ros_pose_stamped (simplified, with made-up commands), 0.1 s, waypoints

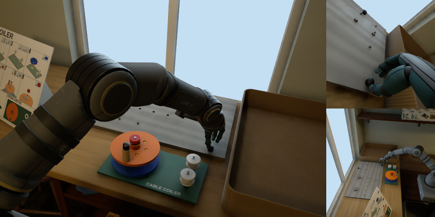R 603 -259 51, 0 1 -100, 94 -34 -1, 27, tips 12 20 105, 20 59 105, 6 59 105. Base. Camera -70 -318 613, 78 26 -56, 34 -94 4
pose: {position: {x: 0.6027, y: -0.2592, z: 0.0508}, orientation: {x: -0.820, y: -0.573, z: 0.000, w: 0.004}}
gripper: {position: 0.0268}
thumb: {thumb_x: 0.0123, thumb_y: 0.0199, thumb_z: 0.1048}
index: {index_x: 0.0201, index_y: 0.0591, index_z: 0.1053}
middle: {middle_x: 0.0058, middle_y: 0.0595, middle_z: 0.1053}
base: {forward: 0.0000, left: 0.0000, turn_left: 0.000}

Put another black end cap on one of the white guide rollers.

pose: {position: {x: 0.6027, y: -0.2569, z: 0.0325}, orientation: {x: -0.818, y: -0.575, z: 0.000, w: 0.004}}
gripper: {position: 0.0164}
thumb: {thumb_x: 0.0124, thumb_y: 0.0269, thumb_z: 0.1048}
index: {index_x: 0.0201, index_y: 0.0541, index_z: 0.1053}
middle: {middle_x: 0.0058, middle_y: 0.0545, middle_z: 0.1053}
base: {forward: 0.0001, left: 0.0000, turn_left: 0.000}
